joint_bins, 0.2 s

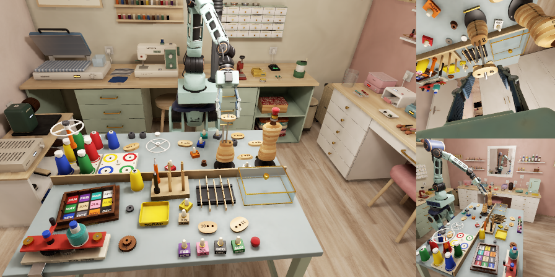R joints 7 6 27 120 -44 22 56, 559 118 1152, 63 0 -78, 1 100 0, 65. Torso joints 419. Base. Camera 1506 -73 1683, -82 9 -57, 9 100 3

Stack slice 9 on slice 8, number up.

122 133 122 132 110 123 146 107 128 128 128 128
